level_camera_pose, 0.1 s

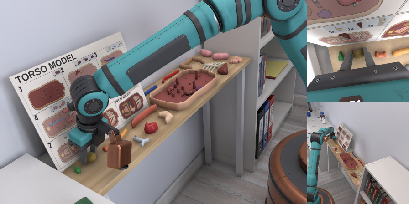R -263 523 696, -26 95 17, 54 0 84, 33. Camera 1292, -6 47 88, 99 13 0
R434631424474595517554500584033

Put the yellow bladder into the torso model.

R434628424474595517554500584032
